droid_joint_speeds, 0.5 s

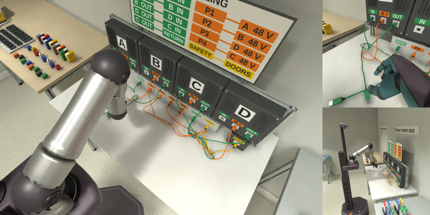R joints -2 62 15 110 -41 -33 43, 484 258 907, -16 54 -83, 96 29 0, 16, tips 15 25 125, 15 69 125, 6 43 74, -10 40 66, -21 39 59. Torso joints 825. Base. Camera 153 -298 1760, 47 32 -83, 60 -80 3

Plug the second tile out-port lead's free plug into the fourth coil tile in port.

[0.10, 0.19, 0.20, -0.23, -0.98, 0.21, 0.38, 0.84, 0.000, 0.000, 0.000, 0.000, 0.000, 0.000, 0.000, 0.000, 0.000, 0.000, 0.000, 0.000, 0.000, 0.000, 0.000, 0.000, 0.000, 0.000, 0.000]
